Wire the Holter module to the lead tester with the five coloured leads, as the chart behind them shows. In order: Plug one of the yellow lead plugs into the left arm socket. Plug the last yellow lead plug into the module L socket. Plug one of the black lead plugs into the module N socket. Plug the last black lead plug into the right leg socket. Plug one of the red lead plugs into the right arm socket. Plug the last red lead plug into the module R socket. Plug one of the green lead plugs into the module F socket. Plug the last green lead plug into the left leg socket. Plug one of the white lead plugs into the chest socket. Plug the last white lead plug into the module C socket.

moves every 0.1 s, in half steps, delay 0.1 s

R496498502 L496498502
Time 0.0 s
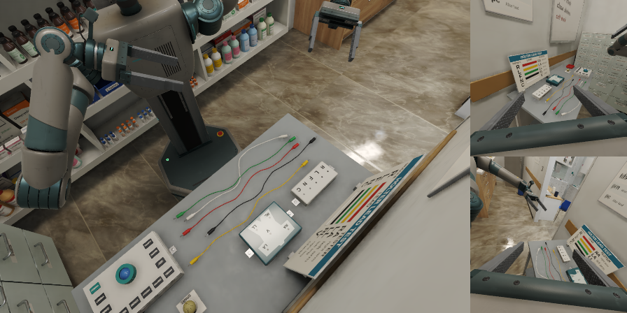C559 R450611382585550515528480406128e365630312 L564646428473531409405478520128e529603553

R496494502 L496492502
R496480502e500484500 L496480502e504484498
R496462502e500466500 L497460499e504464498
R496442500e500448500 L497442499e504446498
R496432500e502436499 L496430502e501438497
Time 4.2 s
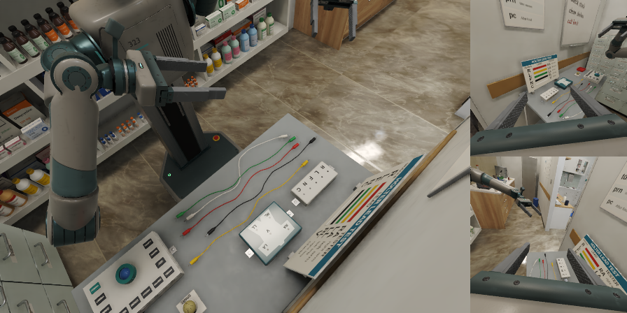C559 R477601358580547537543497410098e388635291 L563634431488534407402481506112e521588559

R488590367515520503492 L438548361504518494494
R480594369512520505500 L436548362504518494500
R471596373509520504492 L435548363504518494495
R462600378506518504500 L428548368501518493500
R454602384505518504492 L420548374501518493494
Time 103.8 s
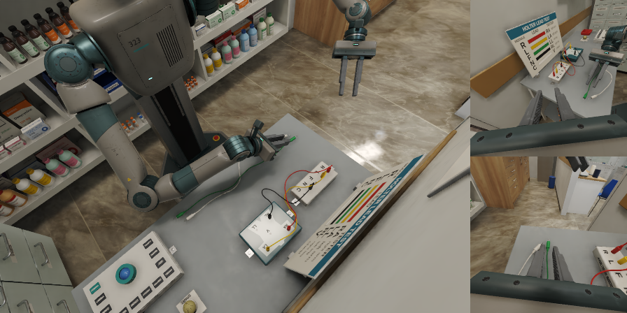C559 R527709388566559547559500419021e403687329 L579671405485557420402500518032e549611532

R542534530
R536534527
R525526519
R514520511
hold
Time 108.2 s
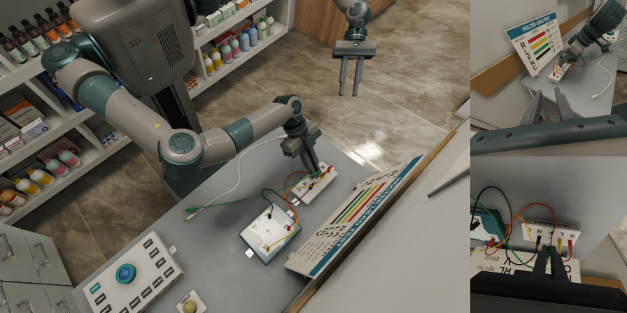C559 R547700343538581455576501565011e453625327 L579671405485557420402500518032e549611532

hold
hold
hold
hold
hold
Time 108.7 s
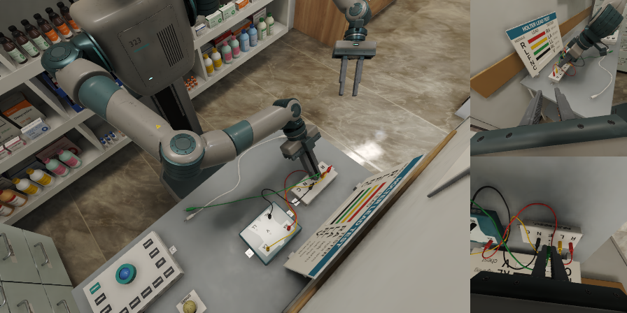C559 R548702343538581455576500566011e453626327 L579671405485557419402500518032e549611532

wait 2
R497500499
R497504499
R497510499
R498512501
R500512500
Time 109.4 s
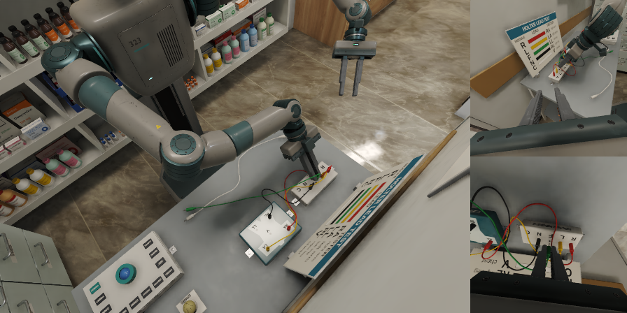C559 R548703343538581455576501565011e453627327 L579671405485557419402500518032e549611532

R503510496
R502510495
R501512497
R497512499
R496512502
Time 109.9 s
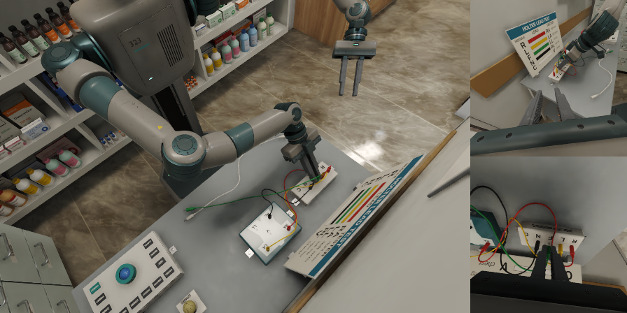C559 R548705342538581455576501565011e453628328 L579671405485557419402500518032e549611532

R496516502
R496518502
R496520502
R496520502
R496524502
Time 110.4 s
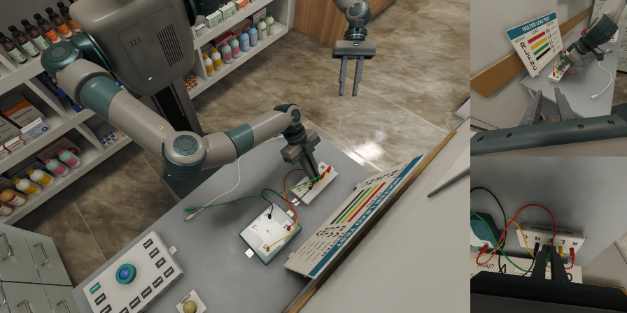C559 R548707342539580454576500565011e453630329 L579671405485557419402500518032e549611532

R496528500
hold
hold
R496520500
hold
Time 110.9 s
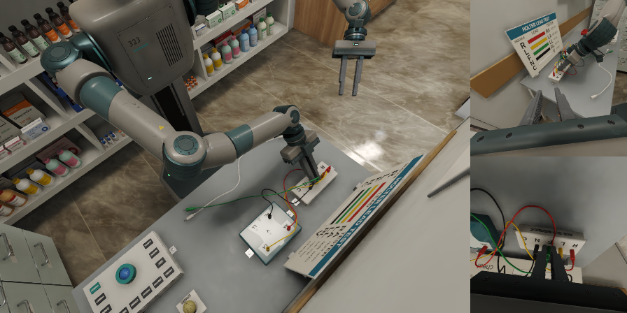C559 R548709342539580454576500565011e453631329 L579671405485557419402500518032e549611532

hold
R496506502
R496494502
R496492502
hold
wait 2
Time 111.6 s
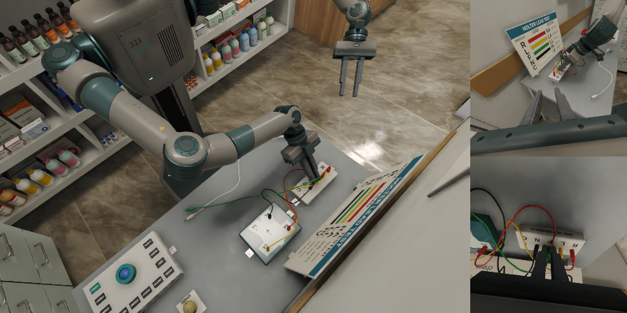C559 R548709342538581455576501565011e453630329 L579672405485557420402500518032e549611532

R496492502
hold
hold
R496494502
R496496502500500500510
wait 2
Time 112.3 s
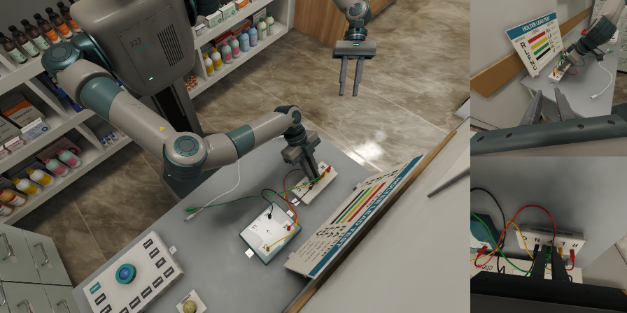C559 R548708342538581455576500565021e453630329 L579671405485557419402500518032e549611532

hold
hold
hold
hold
R493490504
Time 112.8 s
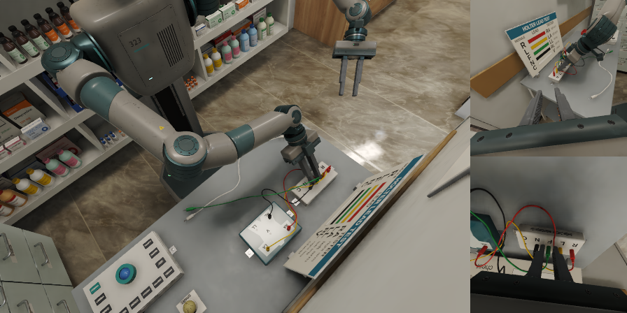C559 R548708343538581455576501565021e453630329 L579671405485557420402500518032e549611532

R489480510
R480462519
R471444531
R458430532504504498500e490470480 L495498498
R445422528509508495505 L489496496
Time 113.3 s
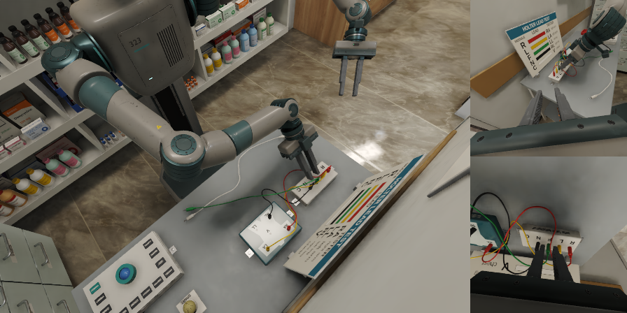C559 R545702346538581455576500566021e453627327 L579671405485557419402500518032e549611532

R429428507519518493500 L472494485500506500500
R416434484528526488505 L451492474500510500500
R400446459537536484500 L420490453502518499500
R391454441545544482500 L395486439501524497500
R384464431550548479500 L374482425501530497500
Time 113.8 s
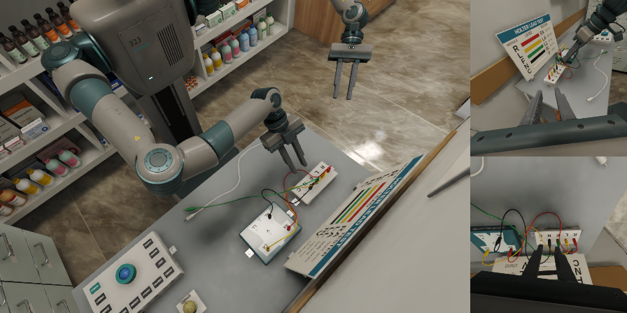C559 R530689345538585463584485552031e443622316 L571670400480558421403500524032e550611530

R384468427552550478500 L365482420502532499500e536502434
R384476427552550478500 L360486419500534500500
R384480427552550478503 L358492420500534500500
R386482426552548478500 L359504421500534500500
R387482427552548478500 L359516421502534499500
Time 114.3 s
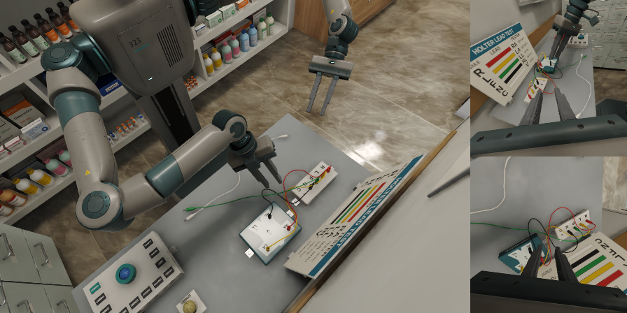C559 R508684330542589481591460511034e412627297 L544668384463558427411501545032e557613517

R387482427552548478500 L362528422502532499500e536518376
R387482427552550478500 L362538422502532499500e531524367
R388482425552550478500 L364542423500532500500e525524359
R388482425552550478500 L363544424500532500500
R388480425551548476500 L364544423499532498500
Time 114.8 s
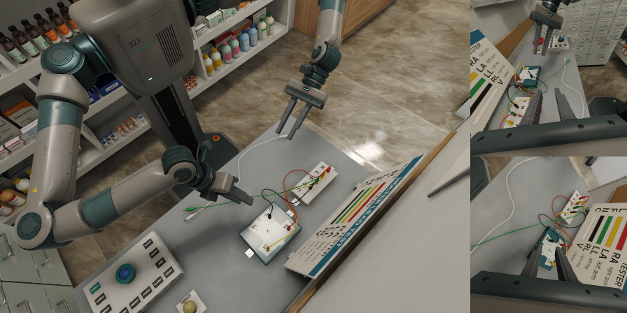C559 R486680314551586498580451464034e375633289 L517675367448559438424500565032e565616494

R388480425551548476500 L363544424501532497500
R389478424551548476500 L364544423501532497500
R391478423551548476500 L365544425502532499500e480538337
R390478421551548476500 L367544424500532500500e469540338
R390478421551550476500 L366544427500532500500
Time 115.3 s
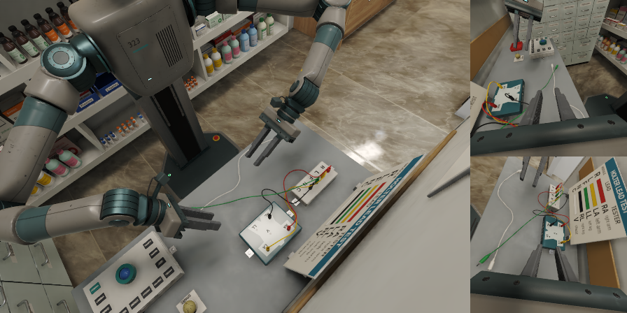C559 R463677299565576507553462424034e338632294 L490684351436560452440500580032e565623463

R390476421552550478500 L366544427499532498500
R393476422552548478500 L367544428499532498500
R400478427547544478500 L372546428499530498500
R412480433540540482500 L378548432500528500500
R433484449530532485500 L389550440500524500500
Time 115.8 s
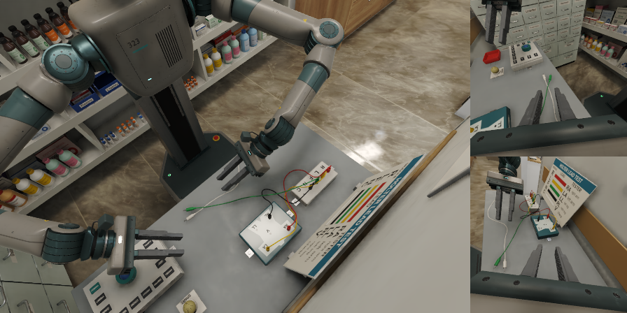C559 R442673282578562508520488403034e311623305 L464694335427561468460500592032e555633432

R453488465521522489500 L403552451500518500500
R476492483 L426552466499512498500
R488494495 L446550478e450534451
L465540489e467522470
L479528495
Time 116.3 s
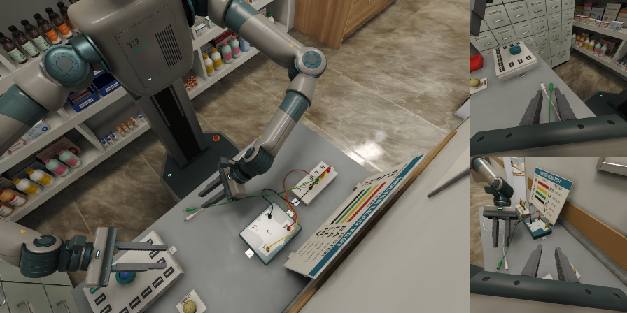C559 R434671276582556505507499400034e304619310 L447705326424561477471500596032e541643413

L488514499
L496506500
L498500501500500500500
hold
hold
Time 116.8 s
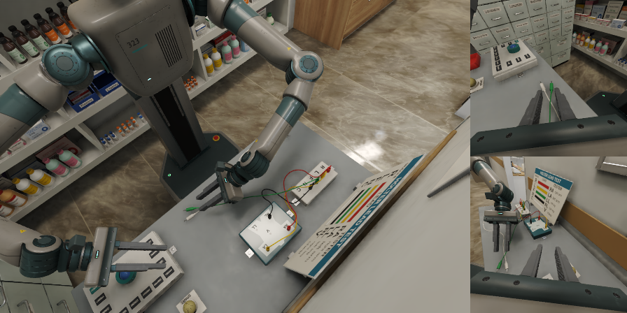C559 R434671276582556505507499400034e303618310 L445708325424561477471500596032e539644411

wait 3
R504498507 L503498505
hold
R504498507 L505498504
hold
L502498504
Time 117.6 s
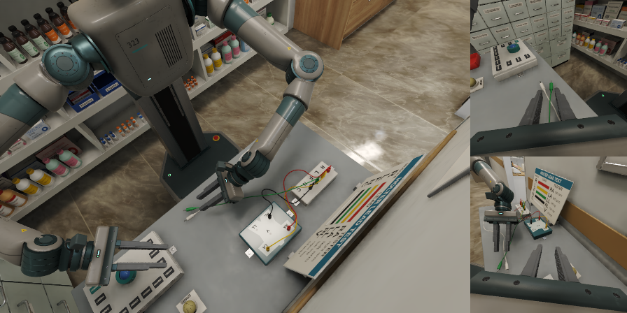C559 R435671276582556505507499400034e304618310 L445708325424561477471500596032e539644411

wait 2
L488504504500506500495
L474512502500512500487
L455524500500518500500
L444532499500520500500
L444534499500516500500
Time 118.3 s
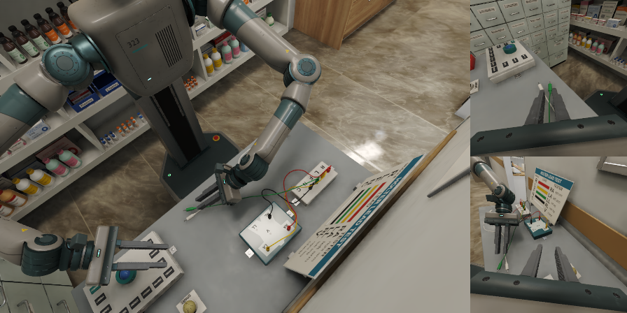C559 R435671277582556505507499400034e304618310 L442710325423561481476500597019e536646409

L451534500
L469526500
L482520500
L491510500
L496504502
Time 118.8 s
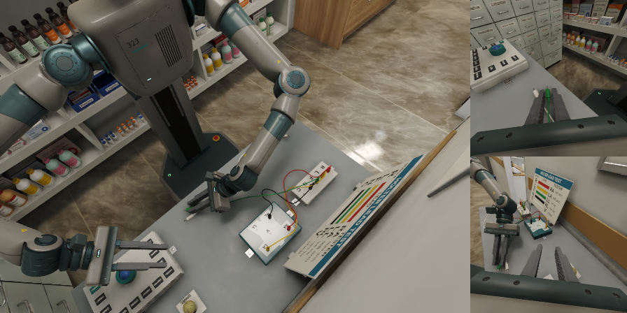C559 R435671276582556505507499400034e304618310 L433716324422561486483500598019e528652404

hold
hold
L499500503500500500481
hold
hold
hold
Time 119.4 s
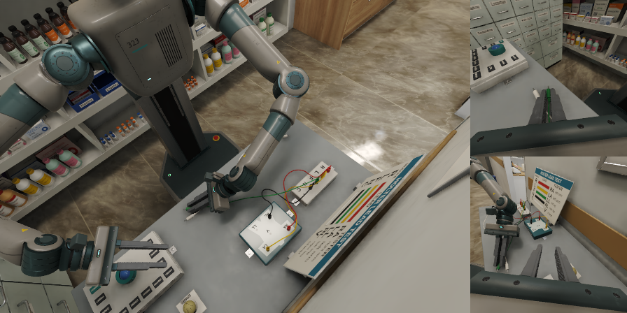C559 R435671276582556505507499400034e304618310 L433717324422561486483500598011e528652404

hold
hold
L502490504498502496500
L506476504496504493500
L513450504493508486500
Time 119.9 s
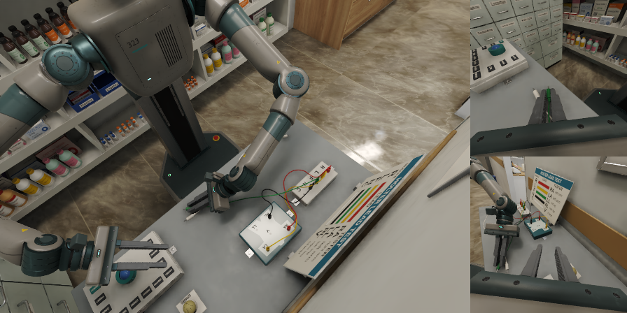C559 R435671276582556505507499400034e304618310 L433717324422561486483500599011e528652404

L522428504489512479500
L533422503487518471500
L545428500483524462500e512380462
L558446491481530454500e502376461
L571462484477534446500
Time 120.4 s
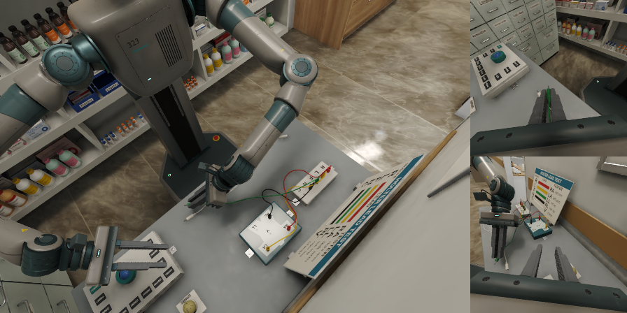C559 R435671277582556505507499400034e304618310 L438705324431572488492509599011e532636400

L579476480475536441500
L585480477474536439500
L586482474471538438500
L588482471471538438500
L588482471471538438500
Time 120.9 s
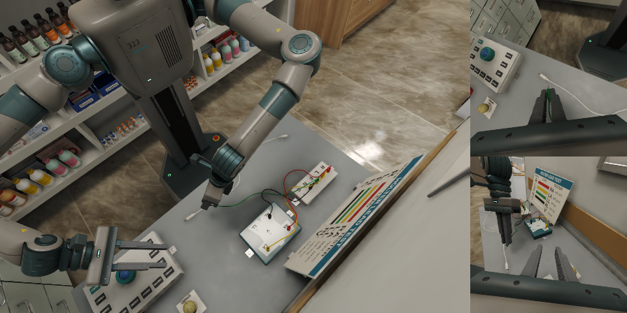C559 R435671276582556505507499400034e304619310 L453699320461591487523523594011e530613393

L587478469471536438500
L587476469471536438500
L586476470473538438500
L585474468473538438500
L583474469473538438500
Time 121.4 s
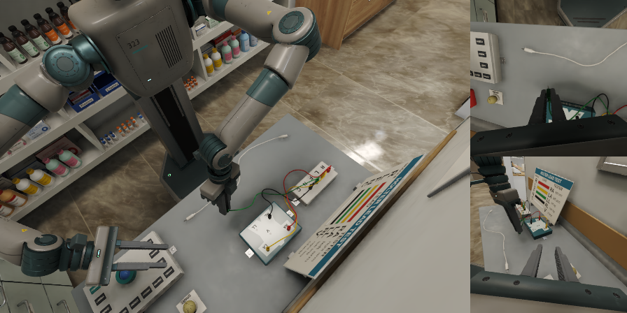C559 R435671276582556505507499400034e304619310 L471696314497597474557523579011e525596389

L582474467472536440500e470446489
L580478468473534442500e471462488
L570498469477530451500
L555520472481522463500
L540542477487514475500
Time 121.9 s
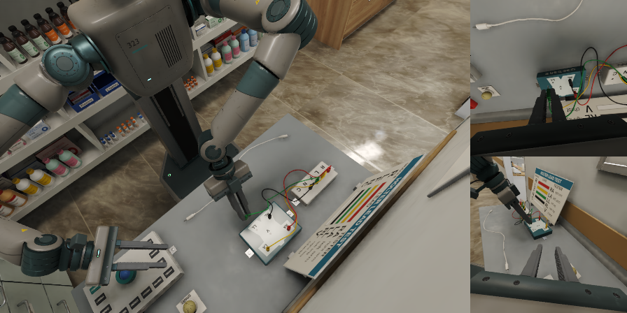C559 R435671277582556505507499400034e304619310 L488692307526585454581506558011e520586387

L525554483
L513548491
L507532496
hold
R500496504
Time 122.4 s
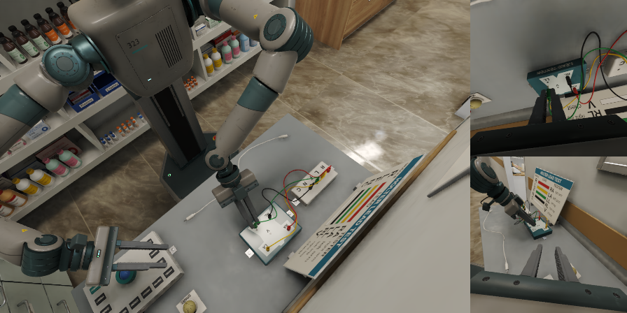C559 R435671276582556505507499400034e304619310 L493701303532579448585500553011e519594385

hold
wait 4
L499500503
L499506503
L498510501e501524497
L500512500e504526500
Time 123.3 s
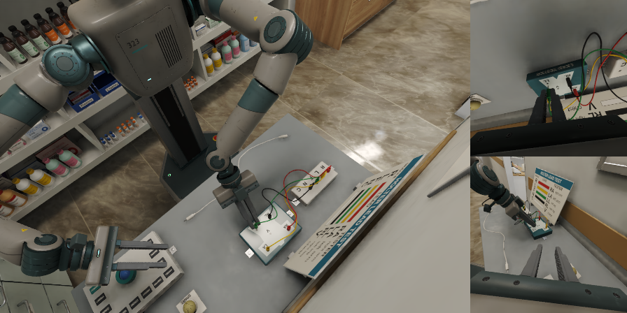C559 R435671277582556505507499400034e304619310 L493702303532579448585500553011e519595385

L502512499e507534501
L505510497e508530503
L504510498e508530503
L502510499e502524499
L501512502
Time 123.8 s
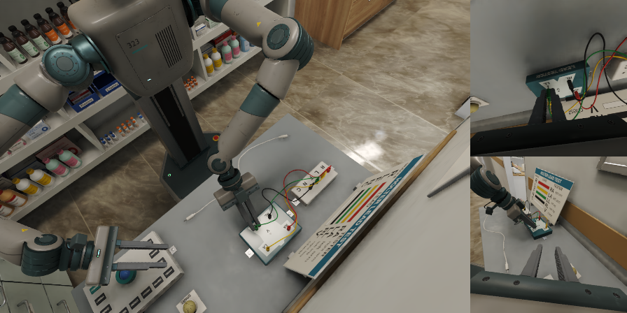C559 R435671277582556505507499400034e304619310 L494705302532579448585500553011e521600385

L501516502
L501518502
L501520502
L500520504
L500522504
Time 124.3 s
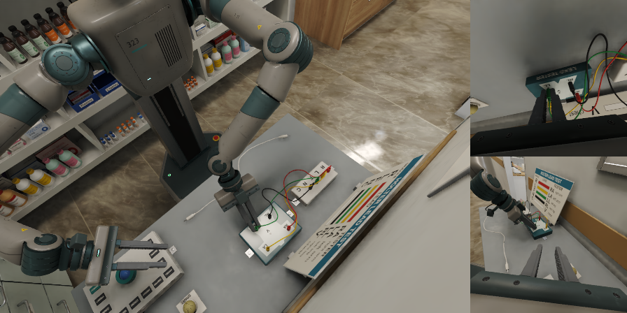C559 R435671277582556505507499400034e304618310 L494707302533579448585500553011e521603385

L500526504
L500524504
L500522504
hold
hold
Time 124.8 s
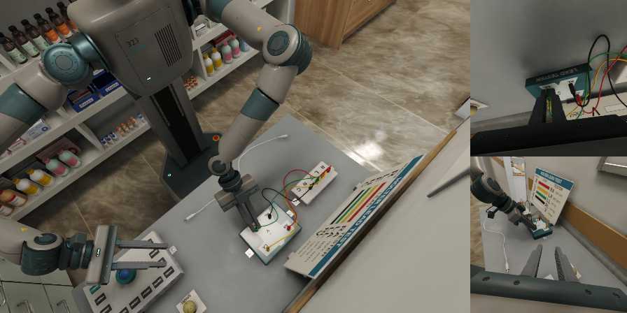C559 R434671277582556505507499400034e304618310 L494708302533578447585500553011e521605385

L500508504
L500498504
L500494504
hold
hold
